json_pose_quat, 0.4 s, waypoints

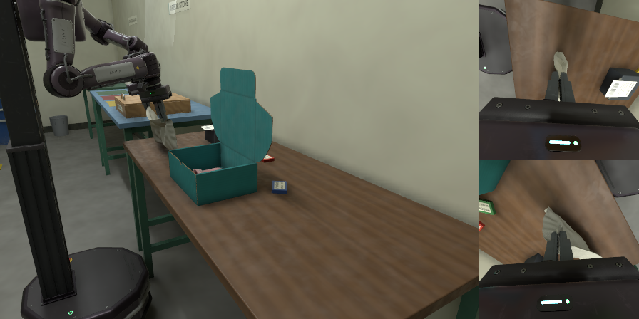R 368 -116 181, 22 0 -97, -79 58 -18, 2. L 368 137 180, 21 -1 -98, 98 6 21, 3. Base. Camera 22 -1385 446, 45 83 -33, 88 -48 0
{"right": {"position": [0.368, -0.116, 0.181], "rotation": [0.100, -0.453, 0.884, -0.052], "gripper": 0.002}, "left": {"position": [0.368, 0.137, 0.180], "rotation": [0.081, 0.683, 0.722, 0.071], "gripper": 0.003}, "base": [0.000, 0.000, 0.000]}

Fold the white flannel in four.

{"right": {"position": [0.407, -0.115, 0.224], "rotation": [0.143, -0.468, 0.869, -0.078], "gripper": 0.000}, "left": {"position": [0.407, 0.137, 0.223], "rotation": [0.108, 0.674, 0.725, 0.098], "gripper": 0.001}}
